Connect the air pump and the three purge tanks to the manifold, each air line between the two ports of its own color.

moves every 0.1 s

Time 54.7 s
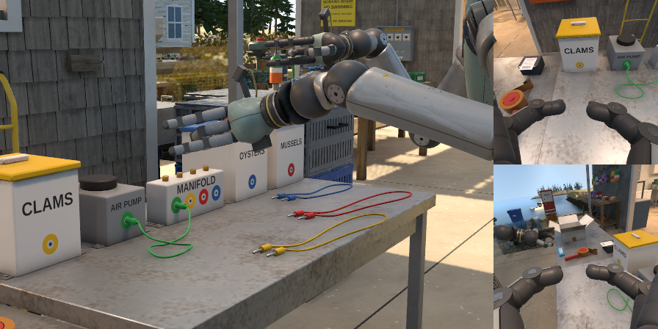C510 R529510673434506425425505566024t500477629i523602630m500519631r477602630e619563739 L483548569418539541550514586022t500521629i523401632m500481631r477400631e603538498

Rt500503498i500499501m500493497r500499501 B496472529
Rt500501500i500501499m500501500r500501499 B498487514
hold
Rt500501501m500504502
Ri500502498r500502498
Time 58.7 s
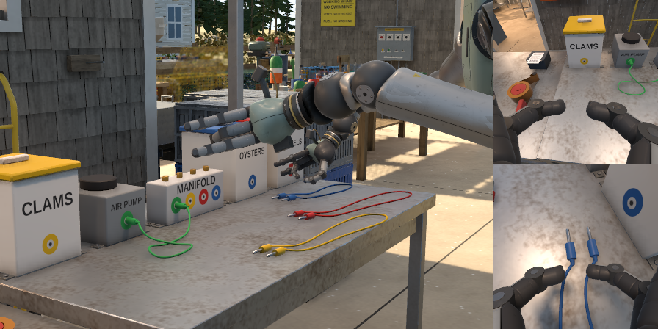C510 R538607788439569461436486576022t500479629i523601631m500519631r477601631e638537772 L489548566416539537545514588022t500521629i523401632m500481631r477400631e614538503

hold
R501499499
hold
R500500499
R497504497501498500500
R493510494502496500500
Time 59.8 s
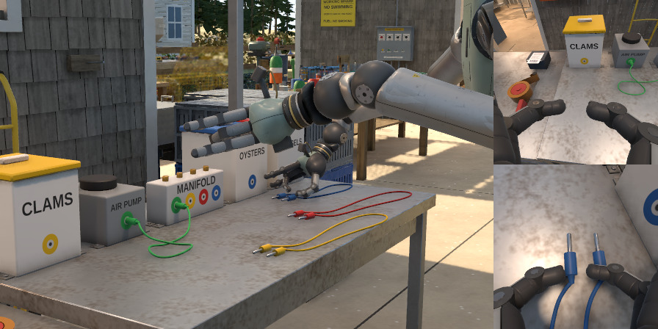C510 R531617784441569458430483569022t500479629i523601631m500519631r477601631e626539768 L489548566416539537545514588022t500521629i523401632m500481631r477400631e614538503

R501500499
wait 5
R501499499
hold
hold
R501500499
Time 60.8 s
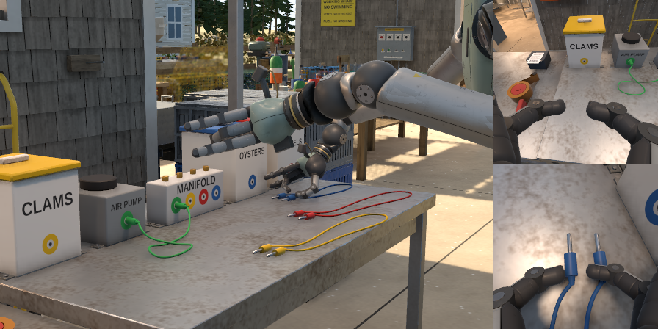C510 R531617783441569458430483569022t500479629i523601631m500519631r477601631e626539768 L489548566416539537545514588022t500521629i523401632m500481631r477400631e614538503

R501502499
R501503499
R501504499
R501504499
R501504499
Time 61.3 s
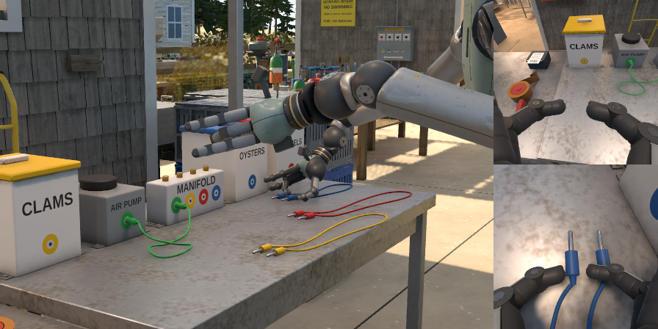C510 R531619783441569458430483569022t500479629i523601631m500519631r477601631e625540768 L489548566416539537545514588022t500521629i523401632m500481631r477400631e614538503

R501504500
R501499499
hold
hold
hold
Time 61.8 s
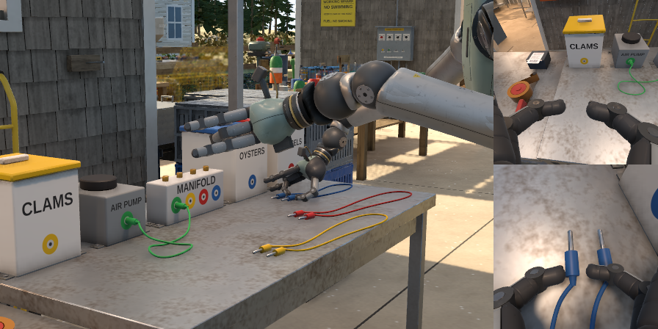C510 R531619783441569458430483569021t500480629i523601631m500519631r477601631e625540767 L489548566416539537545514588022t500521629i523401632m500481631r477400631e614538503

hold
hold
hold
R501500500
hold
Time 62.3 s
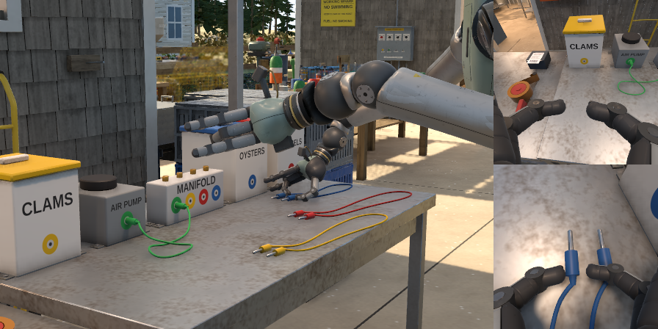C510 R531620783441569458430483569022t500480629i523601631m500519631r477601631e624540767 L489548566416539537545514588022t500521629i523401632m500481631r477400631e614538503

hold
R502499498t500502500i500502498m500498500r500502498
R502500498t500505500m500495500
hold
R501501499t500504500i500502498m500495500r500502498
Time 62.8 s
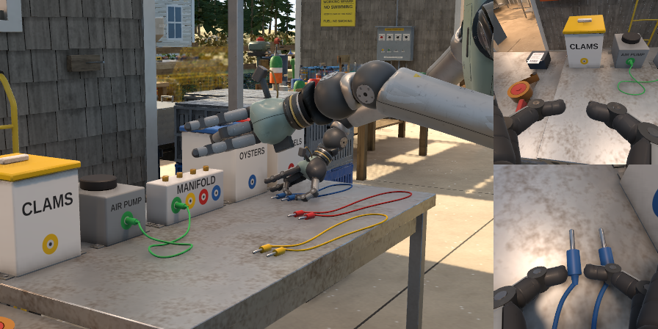C510 R532620783441569458430483569015t500483629i523601631m500515631r477601631e625540767 L489548566416539537545514588022t500521629i523401632m500481631r477400631e614538503

Rt500503500m500495500
Rt500503500m500498500
Rt500501499i500502498m500495497r500502498
Rt500506495i500499500m500486491r500499500
R501499499t500511492i500496503m500478485r500496503
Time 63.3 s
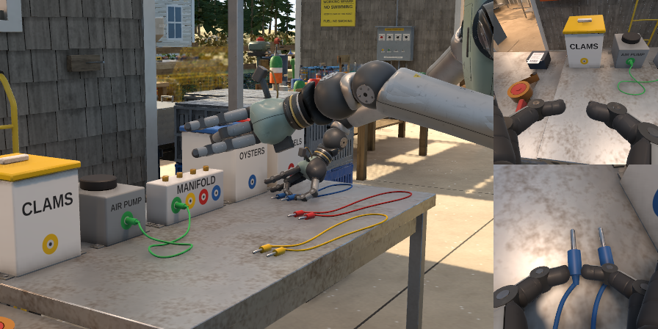C510 R532620783441569458430483569010t500485628i523599632m500512630r477599632e625540767 L489548566416539537545514588022t500521629i523401632m500481631r477400631e614538503

R501494499t500513491i500494505m500478484r500494505
R501484500t500513492i500495504m500479486r500495504
R501474499500501500500t500510495i500496503m500484491r500496503
R501468498500503500500t500507497i500496503m500489495r500496503
R500467497500506500500
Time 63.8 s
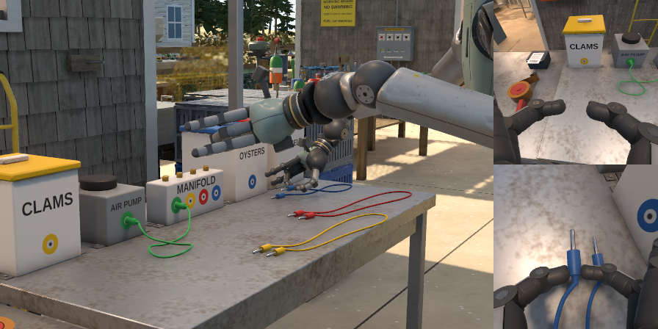C510 R531611783441570460432483571010t500485628i523591639m500512631r477591639e632539770 L489548566416539537545514588022t500521629i523401632m500481631r477400631e614538503

R498471495499513500500m500489494
R496476494499520500500
R496478493500524500500t500507496m500487493
R495478492500526500500m500489493
R495479492499527500500
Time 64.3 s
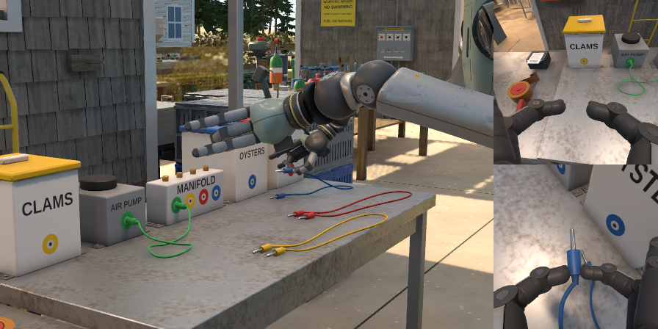C510 R529597781431570483462483591010t500485629i523589640m500512631r477589640e650542768 L489548566416539537545514588022t500521629i523401632m500481631r477400631e614538503

R494481492499528500500
R494487493500527500500m500489494
R494494493500527500500
R494502493500527500500
R494509493500526500500m500487493
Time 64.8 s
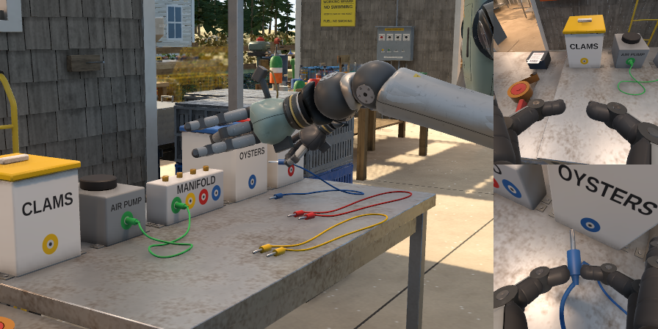C510 R526592778431570519512485598010t500485629i523589640m500512631r477589640e652552761 L489548566416539537545514588022t500521629i523401632m500481631r477400631e613538503

R494512494500526500500t500509495m500485491
R494512495500525500500t500508495m500486492e483526475
R491511498500521500500t500509495m500485491e480519480
R489510501500516500500t500510494m500483490e479508491
R490506504500509500500m500484490e483501499
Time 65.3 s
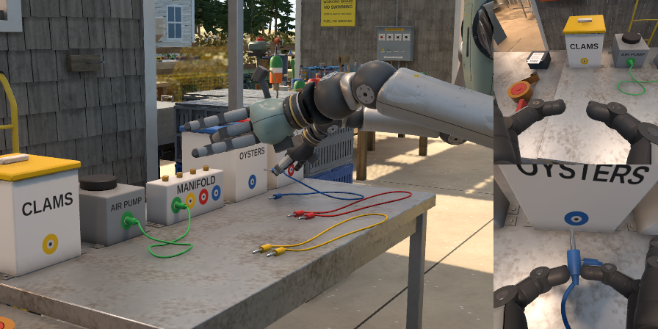C510 R521599777445571544550486585010t500485629i523589640m500512631r477589640e642562751 L489548566416539537545514588022t500521629i523401632m500481631r477400631e614538503

R493502505t500508495m500486492
R497500504t500507496m500489494
R500500502500500500500
R501499500
hold
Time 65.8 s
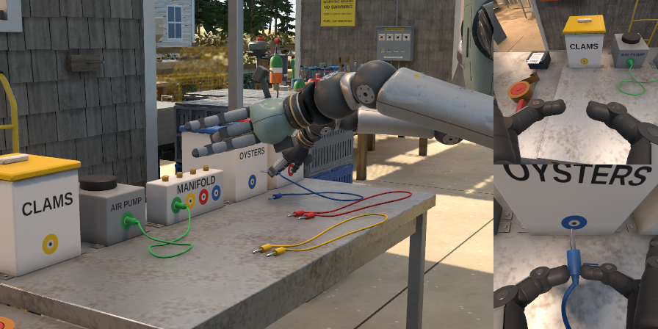C510 R519600778446571546553486584010t500485629i523589640m500512631r477589640e640562751 L489548566416539537545514588022t500521629i523401632m500481631r477400631e614538503

Rt500508495m500487492
R500504502t500510494m500484490
R499509504500501500500
R497515507500502500500t500511494m500482490
R495519508500502500500
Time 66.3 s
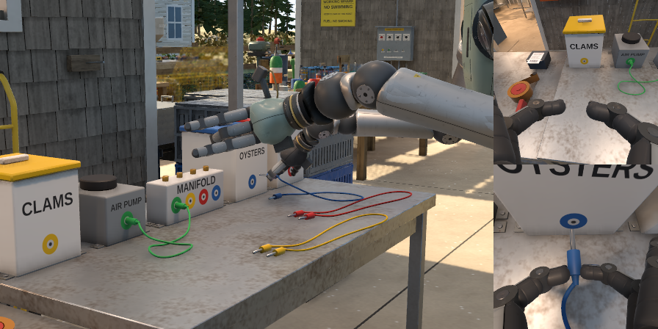C510 R518604780447571546554486583010t500485629i523589640m500512631r477589640e639562752 L489548566416539537545514588022t500521629i523401632m500481631r477400631e614538503

R493516509500502500500
R491509509
R491503508
R491500507e488497502
R492499506
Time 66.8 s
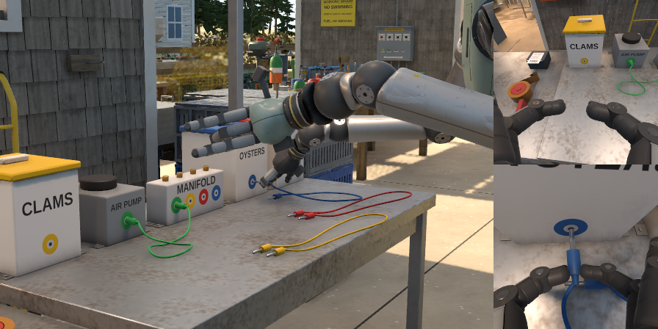C510 R513609784448571547555486582009t500485629i523589640m500512631r477589640e633561752 L489548566416539537545514588022t500521629i523401632m500481631r477400631e614538503

R492498506
R494499504
R495499504
R495499505t500513492m500479486
R495499505t500516490m500476482
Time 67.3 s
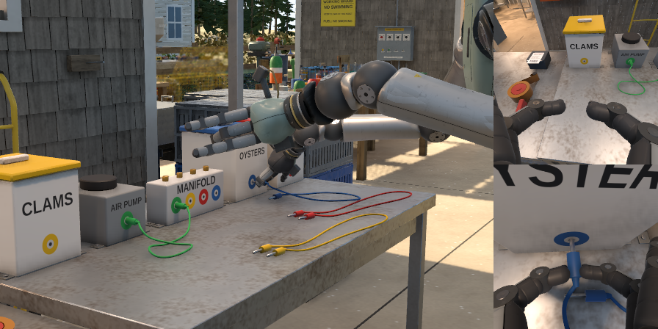C510 R510609786448571547555486582009t500485629i523589640m500512631r477589640e629561752 L489548566416539537545514588022t500521629i523401632m500481631r477400631e613538503

R495499504t500518488m500473479
R497499503t500520486m500471476
Rt500521484m500469472
Rt500522483m500468471
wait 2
Rt500512492m500481487
Rt500499500m500499500
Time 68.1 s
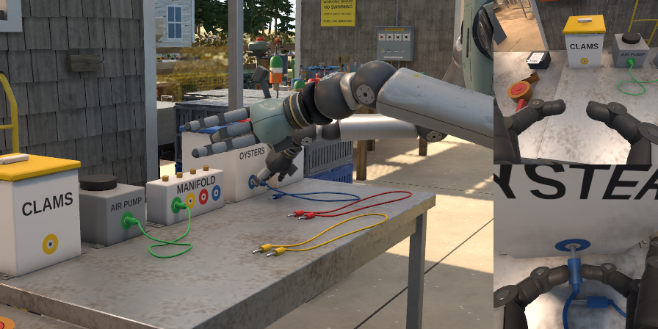C510 R508609787448571547555486582009t500485629i523589640m500512631r477589640e628561751 L489548566416539537545514588022t500521629i523401632m500481631r477400631e613538503

R502499501m500500501
R503500500t500499500m500501500
R507502497500502500500t500499500m500502500
R511503494500504500500t500498500m500502500
R513503493500504500500t500495500m500505500
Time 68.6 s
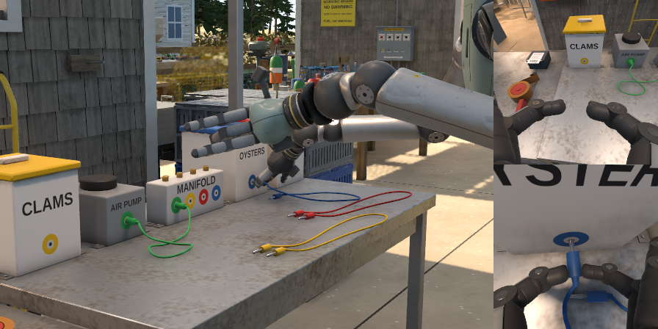C510 R510609786449571549558486581013t500483629i523589640m500513632r477589640e630561751 L489548566416539537545514588022t500521629i523401632m500481631r477400631e614538503

R511502493500504500500
R507501496t500498499i500504497m500504499r500504497
Rt500501500i500506495m500501499r500506495
hold
Rt500502500i500509493r500509493
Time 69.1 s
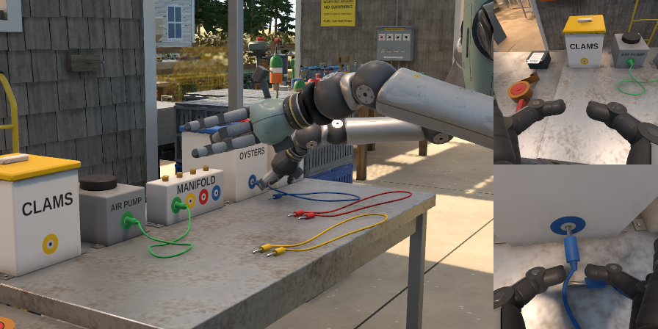C510 R513610784451571550560486578019t500481629i523593637m500517631r477593637e632562751 L489548566416539537545514588022t500521629i523401632m500481631r477400631e614538503

Ri500509493m500499500r500509493
Ri500508494r500508494
hold
R501500501t500501500
hold
R501499501
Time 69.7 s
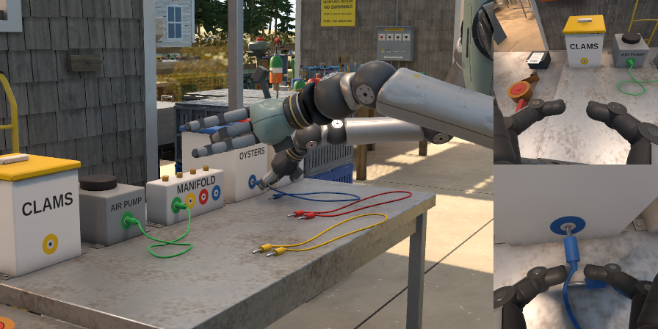C510 R513610784451571550560486579017t500482629i523602630m500516631r477602630e632562751 L489548566416539537545514588022t500521629i523401632m500481631r477400631e614538503

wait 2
Rt500501500
hold
Rt500502500m500498500
Rt500505500m500495500
R502499500m500495500
R501499500m500495500
Rt500504500m500495500
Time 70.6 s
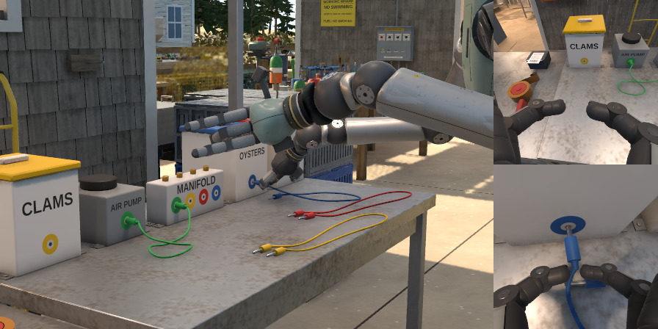C510 R513610784451571550560486579009t500485630i523602630m500512631r477602630e632562751 L489548566416539537545514588022t500521629i523401632m500481631r477400631e614538503

R500500502t500504500m500495500
R499500502t500504499m500500499
R496499504t500505496m500492495
R493499506t500513491i500498502m500479485r500498502
R491499507t500519485i500494505m500469475r500494505e489495502
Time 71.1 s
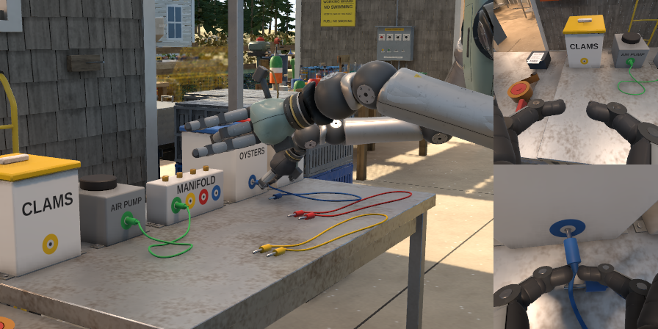C510 R512610785451571550560486578003t500488628i523602630m500509629r477602630e630562751 L489548566416539537545514588022t500521629i523401632m500481631r477400631e613538503

R490499507t500520484i500492507m500469473r500492507e488495502
R489497509t500520485i500492506m500470474r500492506
R487495510t500518488i500493505m500472477r500493505
R485494511t500517490i500495504m500472480r500495504
R485494512
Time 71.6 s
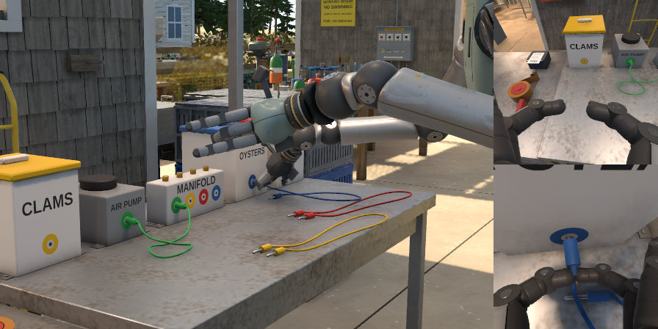C510 R509612787452572550560485579000t500490625i523588640m500506626r477588640e626561751 L489548566416539537545514588022t500521629i523401632m500481631r477400631e613538503

R489494509
R492493507
R495493505
R498493503i500499500m500472479r500499500
R501494501
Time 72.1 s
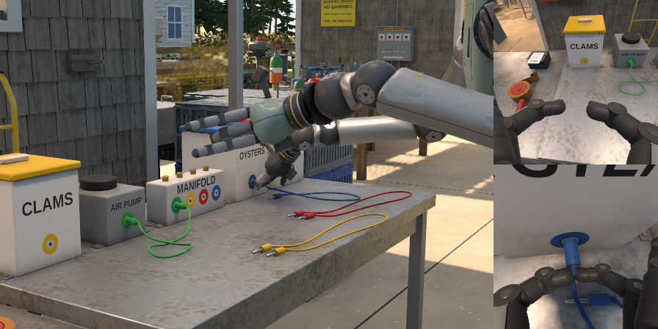C510 R509612787451571550560485579000t500490625i523589640m500506627r477589640e627561751 L489548566416539537545514588022t500521629i523401632m500481631r477400631e613538503

R503494499i500498501r500498501
R503495499t500518488i500495503m500472477r500495503
R502495499t500519487i500494503m500471476r500494503
Rt500517489i500494503m500474480r500494503
Rt500514491i500494503m500478484r500494503
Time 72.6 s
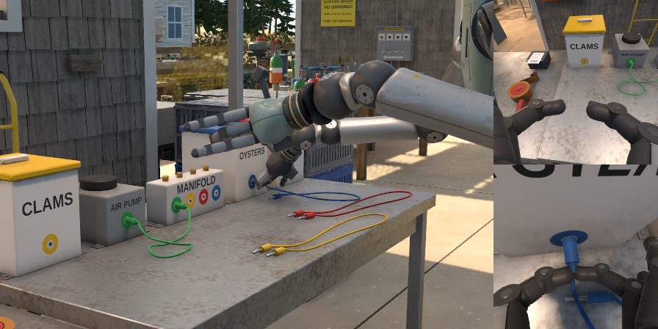C510 R510611787451571550560486578000t500489628i523583643m500505629r477583643e628561751 L489548566416539536545514588022t500521629i523401632m500481631r477400631e614538503

Rt500512494i500493503m500482489r500493503
Rt500510494i500495502m500485490r500495502
R501496499t500511494m500484490
R501496499t500514491m500481486
Rt500512493m500483489
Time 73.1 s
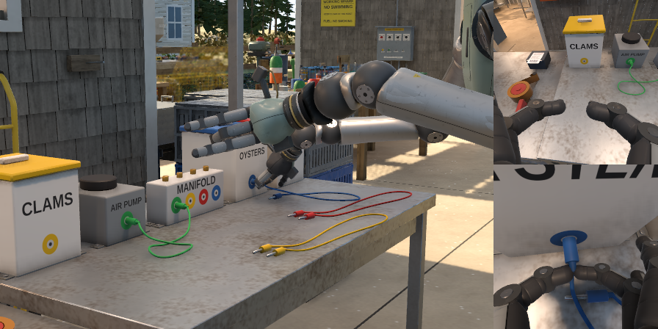C510 R510610786451571550560486578000t500488629i523576646m500506631r477576646e628561751 L489548566416539537545514588022t500521629i523401632m500481631r477400631e614538503

Rt500513492m500482487
Rt500515490i500501500m500479484r500501500
Rt500517488m500476480
Rt500516488i500502499m500477481r500502499
Rt500508493i500510495m500488490r500510495
R502497500t500497499i500516491m500504498r500519489
Rt500491501i500521486m500513500r500516490
R503496499t500490500i500516488m500514500r500513491
R504494498t500492500i500511491m500512501r500509493
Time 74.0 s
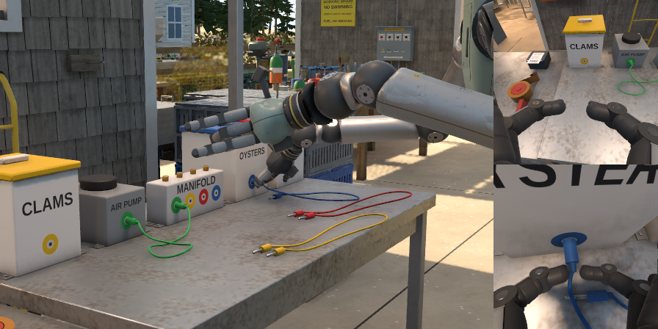C510 R510609786451571551561486578015t500482630i523597634m500515630r477594636e629561751 L489548566416539537545514588022t500521629i523401632m500481631r477400631e614538503

R506491496t500496499i500506495m500505500r500508493
R509484495500499500500t500499499m500501500
R516480494500496500500t500501499m500499500
R524479492500490500500t500501500e527502502
R531481491500485500500r500502498e535501502
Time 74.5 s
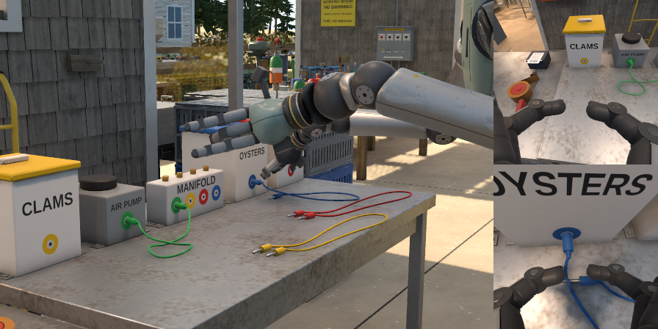C510 R516601783448571547555486583022t500479628i523602629m500519630r477598633e637562751 L489548566416539537545514588022t500521629i523401632m500481631r477400631e614538503

R536483492500481500500e540499502
R535487492499481500500r500502498e538496503
R526491494499485500500
R515495496499491500500r500502498
R506498499
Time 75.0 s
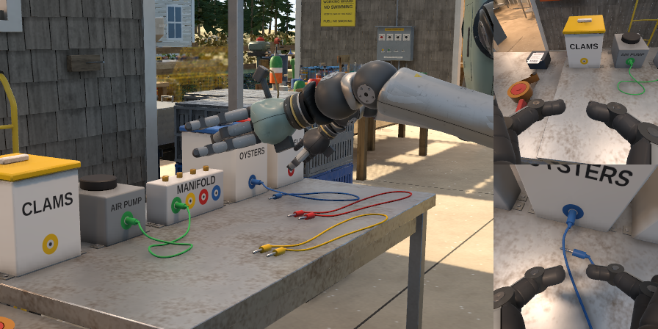C510 R531595779436571530529486595022t500480629i523602629m500519630r477596634e654560753 L489548566416539537545514588022t500521629i523401632m500481631r477400631e614538503

R502499500500499500500
hold
hold
hold
hold
R500501500
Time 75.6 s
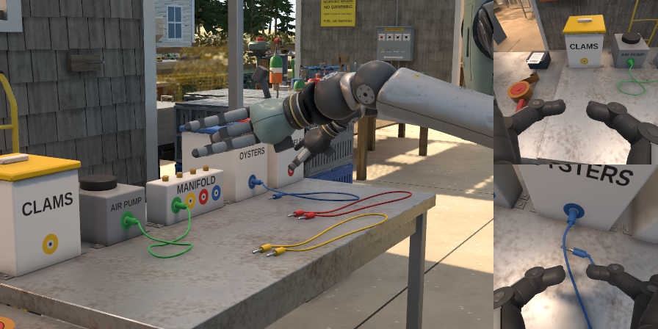C510 R531594780436571530529486595022t500480629i523602629m500519630r477595635e654560753 L489548566416539537545514588022t500521629i523401632m500481631r477400631e614538503

hold
R501501500
hold
hold
hold
B499496500
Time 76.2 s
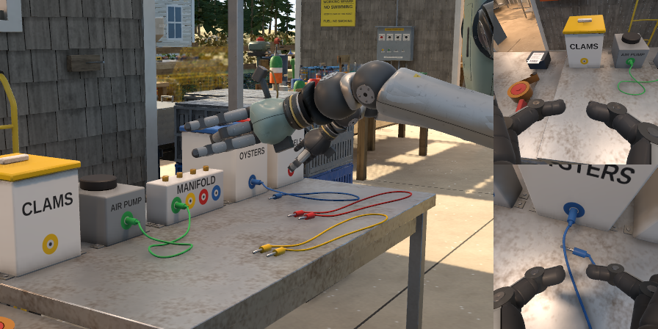C510 R531595780436571530529486595022t500480629i523602629m500519630r477595635e654560753 L489548566416539537545514588022t500521629i523401632m500481631r477400631e614538503

B495484499
B491471497
B490466497
R504501506 B492472498
hold
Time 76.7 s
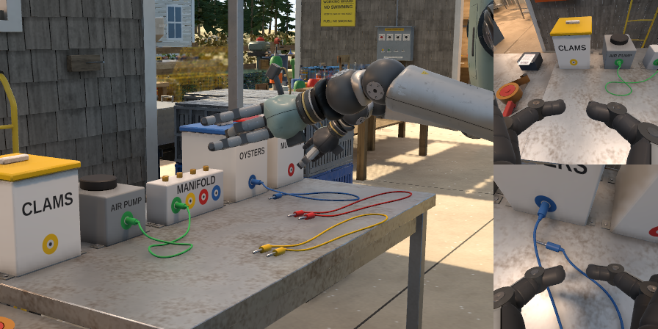C510 R540596794436571530529487595022t500480629i523602629m500519630r477595635e662560765 L496547581416539537545515588022t500521629i523401632m500481631r477400631e619538515

hold
hold
hold
hold
hold
